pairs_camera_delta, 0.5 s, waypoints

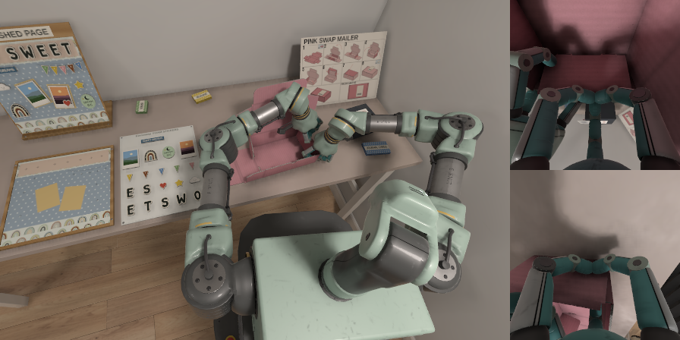R 234 -57 998, -17 36 92, -22 89 -40, 13, tips 0 -11 129, 6 -1 129, -22 14 132. L 212 -140 981, 38 34 86, -73 -46 50, 0, tips 0 7 131, 6 -4 131, -6 -3 132. Base. Camera 822, 7 -52 -85

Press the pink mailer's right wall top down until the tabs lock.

R: position x=+0 y=+0 z=+0 rotation rx=+0.0 ry=+0.0 rz=-0.1 grip=-12 thumb thumb_x=+0 thumb_y=+5 thumb_z=-3 index index_x=-11 index_y=-2 index_z=-8 middle middle_x=+15 middle_y=-11 middle_z=-11 | L: position x=-3 y=+9 z=+11 rotation rx=-0.1 ry=-0.2 rz=-0.3 grip=+14 thumb thumb_x=+0 thumb_y=-16 thumb_z=-13 index index_x=-22 index_y=+13 index_z=-21 middle middle_x=+22 middle_y=+13 middle_z=-23 | base forward=+0 left=+0 turn_left=+0.0
